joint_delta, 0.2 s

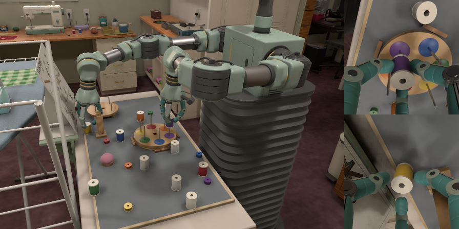R joints 89 8 -97 37 -115 91 56, 703 -127 63, 15 2 -99, -58 81 -7, 39, tips 0 -26 147, 24 14 147, -24 14 147. L joints 97 19 -96 119 -122 101 123, 401 29 107, 8 -2 -100, 59 81 3, 25, tips 0 20 146, 17 -10 146, -19 -10 146. Torso joints 368. Base. Camera 723 910 638, -31 -82 -48, -94 34 2

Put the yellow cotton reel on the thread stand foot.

R479498502496496475511474t500505500i492495500m507496500 L464498475500460480516486t500491497i491507496m511508494 B500500500
